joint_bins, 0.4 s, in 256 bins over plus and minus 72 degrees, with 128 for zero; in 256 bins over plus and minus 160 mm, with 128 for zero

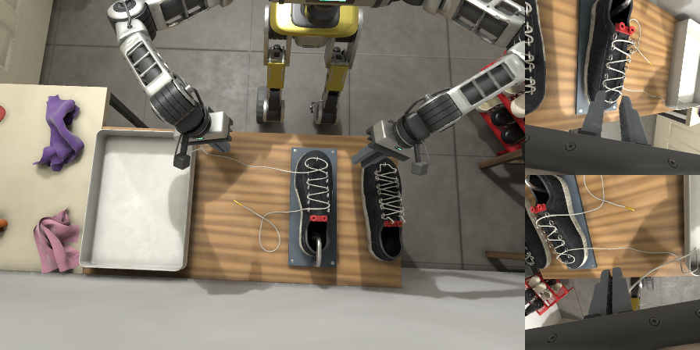R joints 106 53 -81 87 -70 95 37, 487 -236 1112, 11 32 -94, 5 -95 -32, 3. L joints 110 46 -97 103 -73 59 52, 494 94 1067, 29 -50 -82, -14 -87 48, 20. Torso joints 386. Base. Camera 687 -129 1866, -18 -2 -98, -5 100 -1

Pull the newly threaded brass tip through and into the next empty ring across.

95 131 137 139 143 78 110 0 131 103 126 127 119 121 160 47 127 128 128 128
